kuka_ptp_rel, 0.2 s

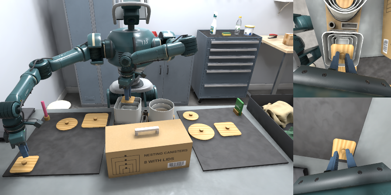R joints 82 55 -89 49 -90 83 -111, 537 -520 78, 0 0 -100, 97 26 0, 23. L joints 106 3 -100 112 -78 75 -12, 289 -61 156, 0 0 -100, 89 -46 0, 18. Torso joints 429. Base. Camera 1248 -148 696, -85 17 -49, 19 98 0

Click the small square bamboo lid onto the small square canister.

R: PTP_REL {A1 -0.30, A2 -2.18, A3 0.31, A4 -6.17, A5 0.36, A6 -0.07, A7 -4.03}
L: PTP_REL {A1 -0.02, A2 -0.03, A3 -0.01, A4 -0.06, A5 0.01, A6 0.01, A7 -0.03}
L: GRIP(9.4)
